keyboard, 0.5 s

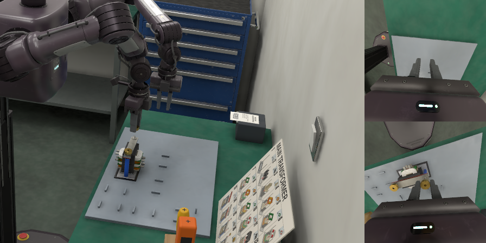R -62 829 1537, 0 100 0, 30 0 95, 25. L 27 828 1717, 0 100 0, 99 0 -11, 24. Base. Camera 975, 5 46 89, 99 -12 0

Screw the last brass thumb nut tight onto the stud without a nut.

R> d1 f7 w1 q1 x9
